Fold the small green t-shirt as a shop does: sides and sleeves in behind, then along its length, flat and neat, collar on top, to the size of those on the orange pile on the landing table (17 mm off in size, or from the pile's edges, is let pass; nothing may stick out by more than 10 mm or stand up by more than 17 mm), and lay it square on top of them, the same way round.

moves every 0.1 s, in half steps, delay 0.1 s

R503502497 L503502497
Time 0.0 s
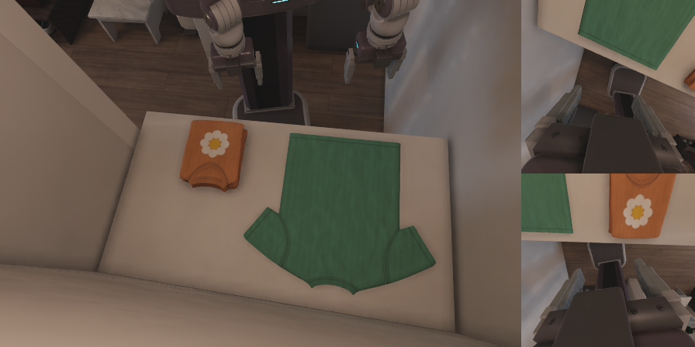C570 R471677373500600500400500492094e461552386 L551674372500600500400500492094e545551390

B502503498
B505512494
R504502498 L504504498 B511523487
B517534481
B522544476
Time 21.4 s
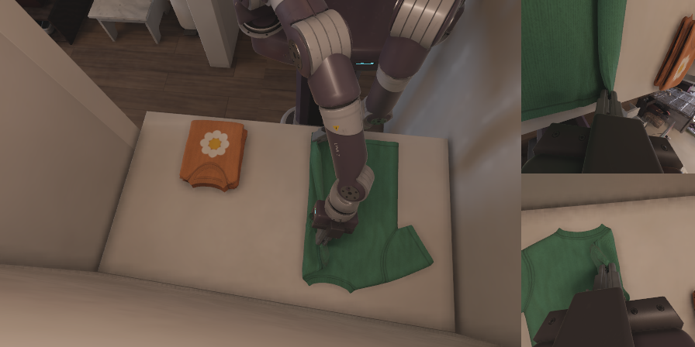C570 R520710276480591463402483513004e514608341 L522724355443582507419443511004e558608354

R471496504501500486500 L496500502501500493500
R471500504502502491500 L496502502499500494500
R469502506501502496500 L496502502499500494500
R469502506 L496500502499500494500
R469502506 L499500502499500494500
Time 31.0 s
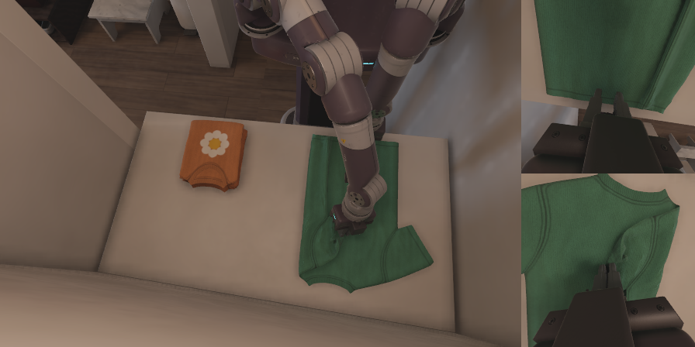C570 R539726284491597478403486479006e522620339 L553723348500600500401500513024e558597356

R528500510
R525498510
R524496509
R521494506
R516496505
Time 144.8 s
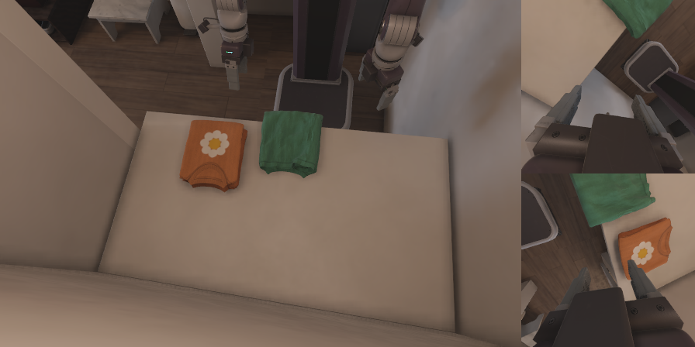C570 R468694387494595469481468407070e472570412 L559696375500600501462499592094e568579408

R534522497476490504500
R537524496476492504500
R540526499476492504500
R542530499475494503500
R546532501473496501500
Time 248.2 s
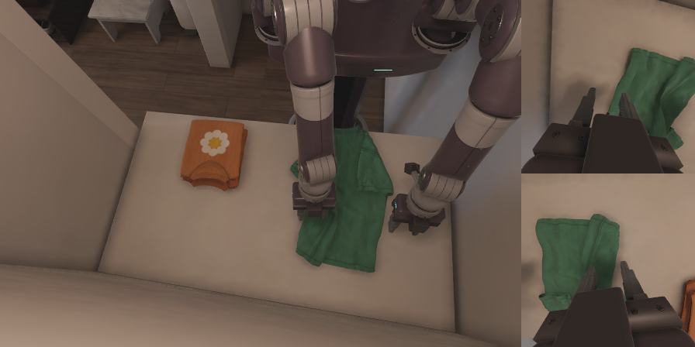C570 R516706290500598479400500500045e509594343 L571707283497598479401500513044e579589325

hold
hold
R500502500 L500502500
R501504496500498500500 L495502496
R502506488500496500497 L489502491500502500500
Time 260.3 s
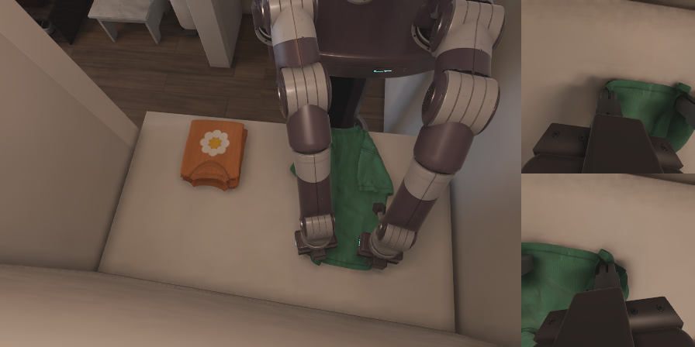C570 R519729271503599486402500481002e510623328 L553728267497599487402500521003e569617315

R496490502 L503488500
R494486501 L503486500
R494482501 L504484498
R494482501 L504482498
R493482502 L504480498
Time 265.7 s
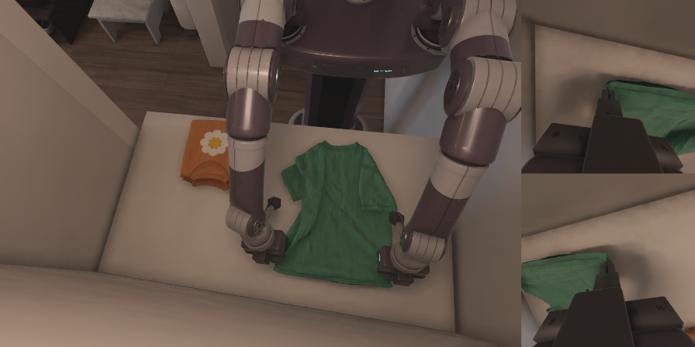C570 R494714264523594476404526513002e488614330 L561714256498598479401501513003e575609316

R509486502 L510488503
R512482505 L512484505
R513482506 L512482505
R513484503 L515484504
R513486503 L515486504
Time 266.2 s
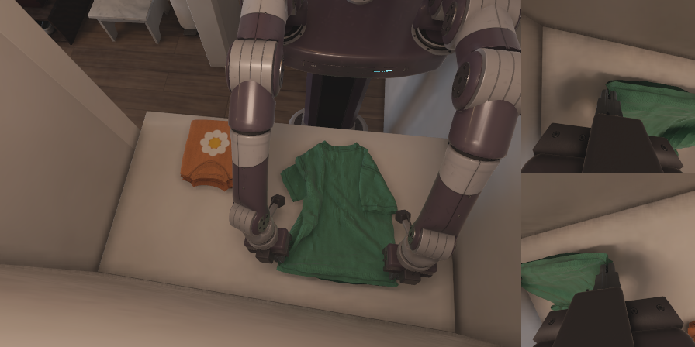C570 R497710265522594476404526513002e490611331 L564710256497598479401500513003e576606316

R513486503499500502500 L513488503
R510488503 L512490502
R507492504 L509492502
R506496502500498500500 L506496502502500501500
R503502503 L503504503
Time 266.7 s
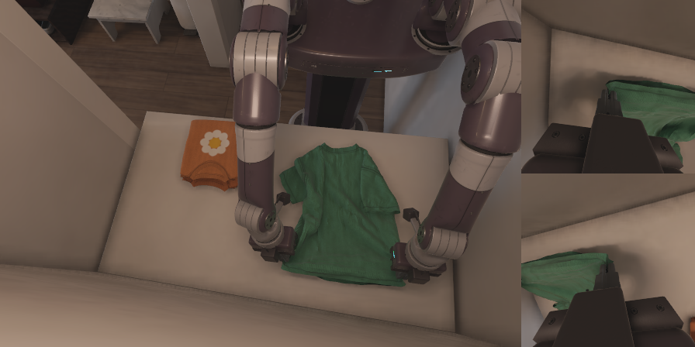C570 R499706265522595476404525512002e492608332 L566707257497598479401500513003e578603317

R500510500 L500510500
R498518499 L498518499
R497524497 L498526499
R497528497 L498530496
R497528497 L498528496
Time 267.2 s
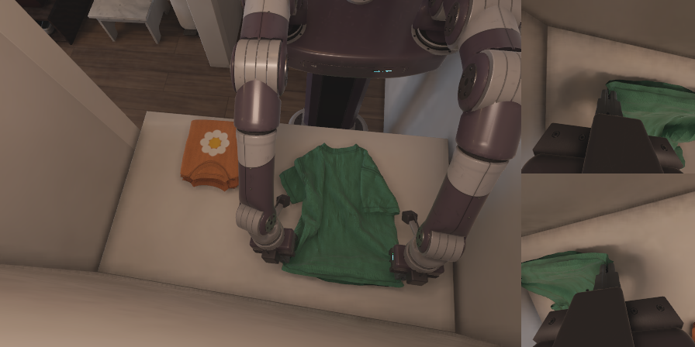C570 R499711264522595476404525512002e492610331 L566711256497598480401499513003e578606316

R494526498 L494526498
R493524499 L493522499
R491522498 L490520500
R488520498 L488520498
R484518497 L486520499
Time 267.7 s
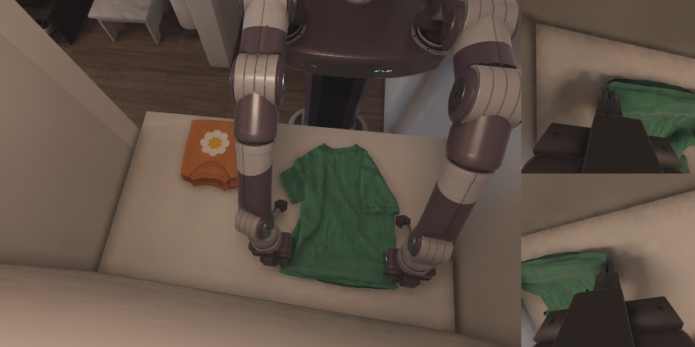C570 R498717263522595476404525512002e490616329 L564718255497598480401499513003e577612314

R483518499 L484518500
R484518500 L484518500
R486518501 L486518499
R487516500 L488514498
R487516500 L490514500
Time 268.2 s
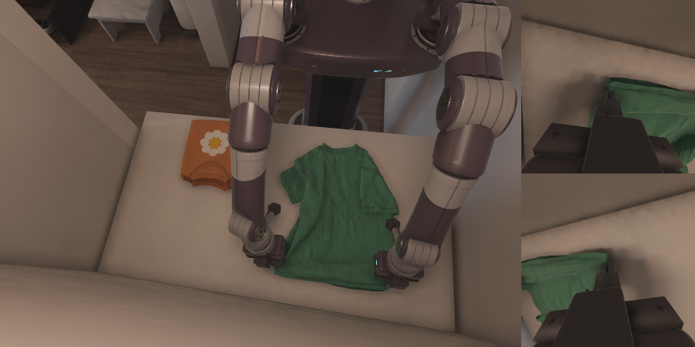C570 R493722263522595476404525512002e488621328 L560723254497598480401499513003e575617313

R486514499 L488514498
R488512498 L488514498
R490512500 L490512500
R490510500 L492510501
R492510501 L492510501
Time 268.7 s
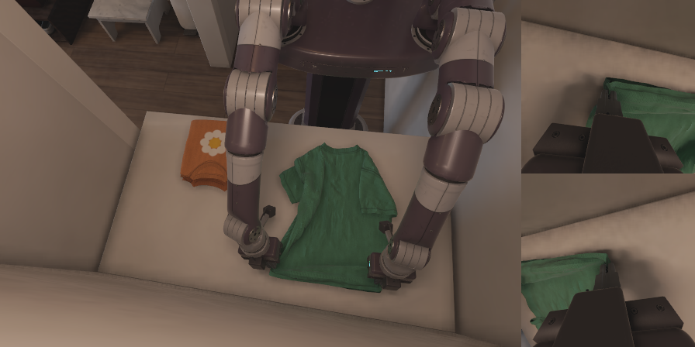C570 R490725262522595476404525512002e486625328 L557726253497598480401499513003e573621313

R494508501 L492508501
R497504500
R499502502
hold
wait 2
R499498502500500500512 L504500501500500500511
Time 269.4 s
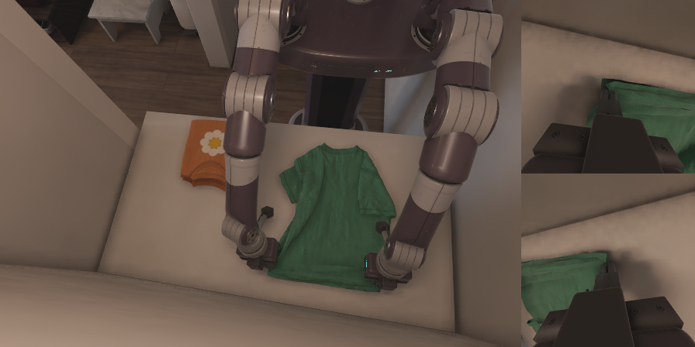C570 R489727262522595476404525512002e485627328 L556727253497598480401499513003e572623313

R496496502500500500526 L504496501500500500525
R495492503 L504492501
R495486503500500500508 L504486501498500499508
R496478505 L505480504
R499472507 L505474507
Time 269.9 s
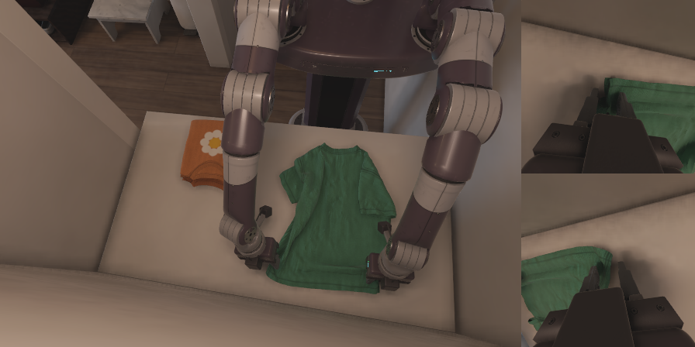C570 R488725262522595476404525512036e485625328 L557725253497598479401500513036e572621313

R500474513503500503500 L504474511502500501500
R498478519505500504500 L506480515
R495478525505500507500 L508482519503500500500
R494478529506500508500 L508480522504500498500
R496476533506500508500 L510478526506500499500
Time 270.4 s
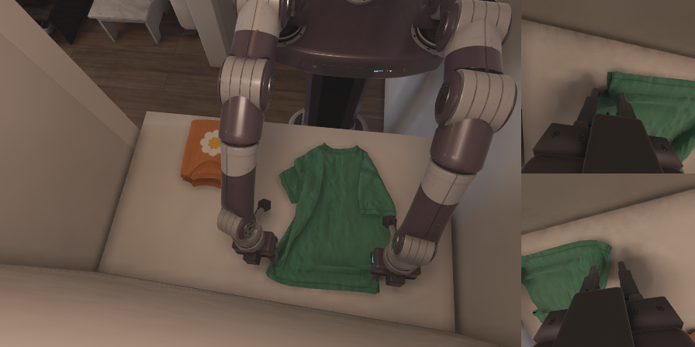C570 R487718266519596478403522513036e485617330 L558719256497598480401499513036e573614315

R495476537506498508500 L510478529506500499500
R495476540508498509500 L510478532504500498500
R495480545508500509500 L512480533504500498500
R494482549509500508500 L512482536506500499500
R494484552509500508500 L512484539508500499500
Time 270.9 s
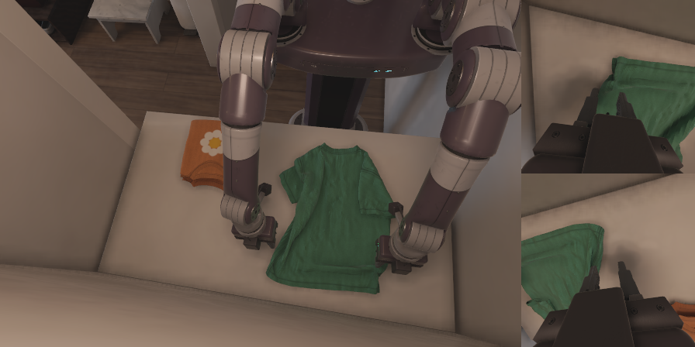C570 R485711277511598485402513513036e487605334 L561712264498599484401500513036e575603318

R494486555509500508500 L513484541508500499500
R494486557509498508500 L514484543508500499500
R493488562511498506500 L516486547508500499500
R493488562511500506500 L515488548508500499500
R495490563511500506500 L515488548507500498500
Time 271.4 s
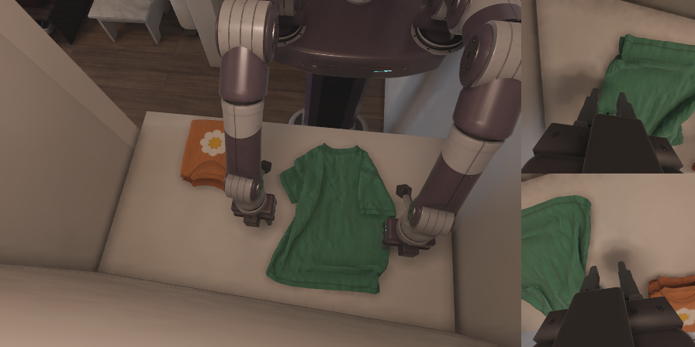C570 R484707290506600492401507513036e488597339 L565708274498600491401500513036e576597321

R495494563508500506500 L513490550507500498500
R495496563508500506500 L511494550508500499500
R496498561506500505500 L509496549508500499500
R497500560506500502500 L509498549506500499500
R497502557 L506500546504500498500
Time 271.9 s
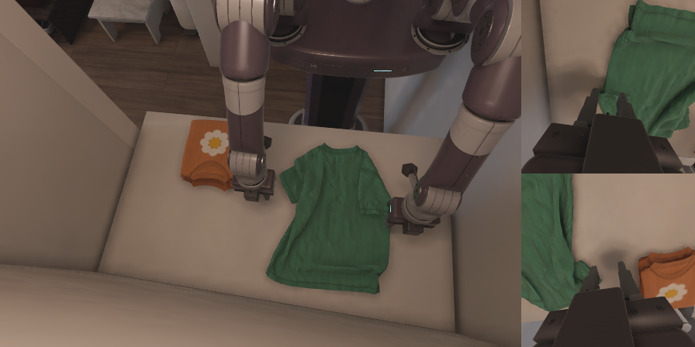C570 R482705306500600499401500513036e489590345 L568706287500600498401500513036e577590325

R498502556 L504500545503500500500
R498500553 L506502543
R501500550 L505502541
R500500547 L505502538
R500502544 L505502535
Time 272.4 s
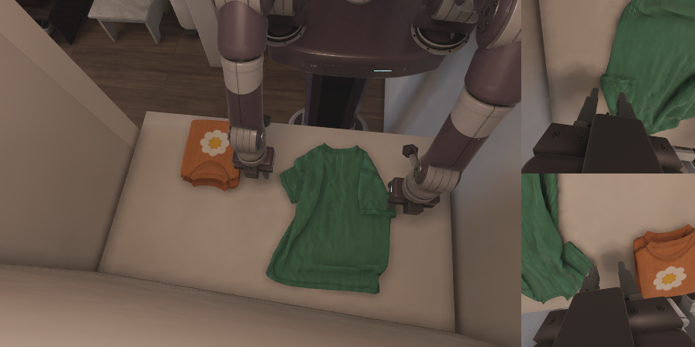C570 R482705321500600500401500513036e488586351 L570706299500600499401500513036e578586328

R500502538 L503500531
R501502534 L503500528
R501500527 L504502524
R502502517 L503502515
R501502508
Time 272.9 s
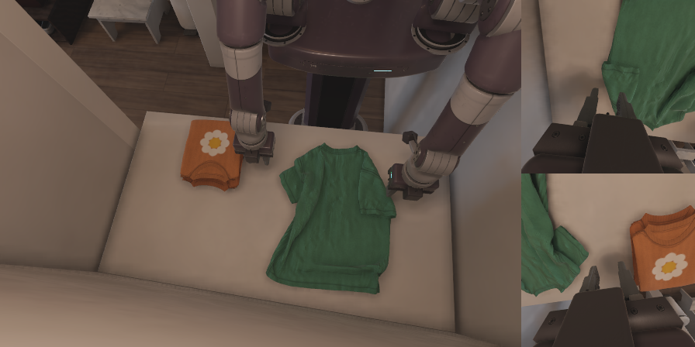C570 R482705330500600500401500513036e488583355 L571706307500600499401500513036e578584330

hold
hold
R507504498 L494504498
R513508497 L488508495
R517512496 L484512495
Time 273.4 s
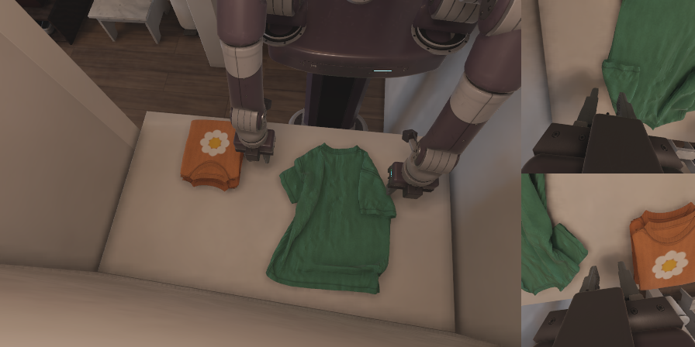C570 R482705331500600501401500513036e488583355 L570706307500600500401500513036e577584330

R519514495 L484512495
R521514496 L482514493
R522516495497498500497 L482516493500500500497
R522518492 L479518494500500500497
R522520492 L479520494
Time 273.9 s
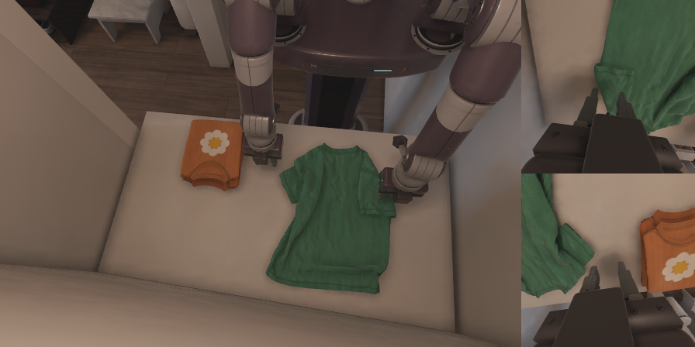C570 R487709329500600500401500513033e491586352 L566709305500600500401500513033e574588329

R524522493 L481522495
R524524493 L482522493
R524526493 L482524493
R521526494 L484524495
R519524492 L484524497
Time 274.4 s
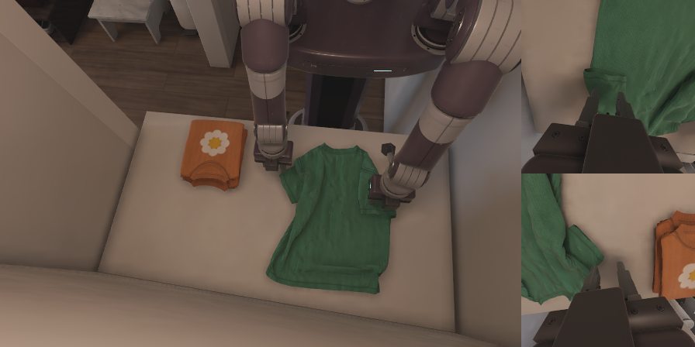C570 R493715327499600500401499513033e495591348 L561715303500600500401500513033e570593326

R519524492 L486526499
R519526492 L487526497
R518528494 L490528497
R514526496 L491526498
R508526496 L494526501
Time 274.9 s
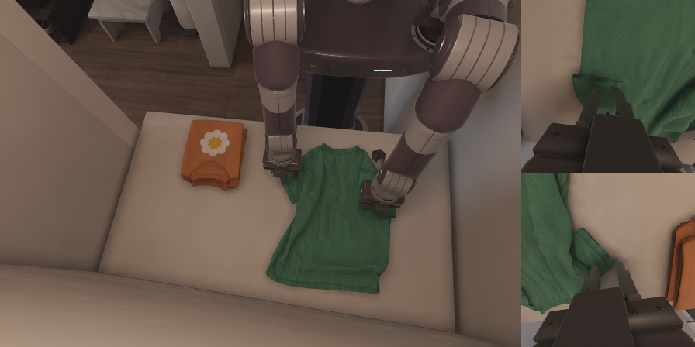C570 R498722325500600500401500513033e499597344 L557722302500600500401500513033e566600324

R506524499 L497524500
R503522500 L499522502
R502520501 L499518502
R502518501 L500516500
R500510500
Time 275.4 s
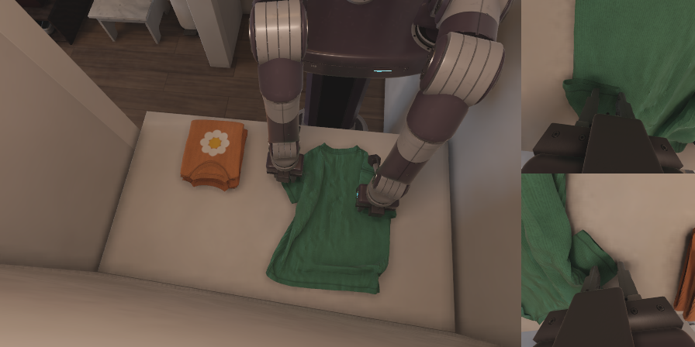C570 R500728324500600500401500513033e500603341 L556728301500600500401500513033e565605322

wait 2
L500502503
hold
R500502503
R500504503
R502506501
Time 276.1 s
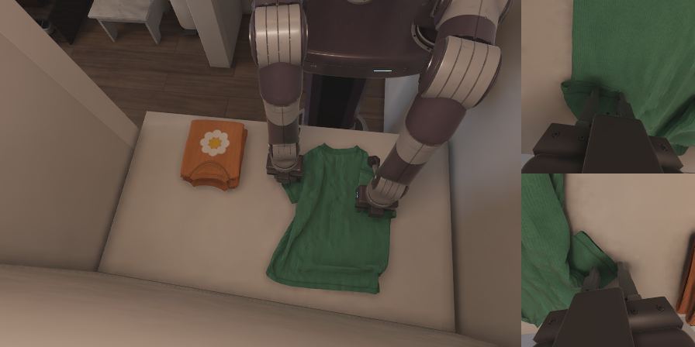C570 R500729324500600500401500513033e500604341 L556729301500600500401500513033e565606322

R500506500500500500497
R500506500
R500506500500500500490
R502506501
R500506503500500500510
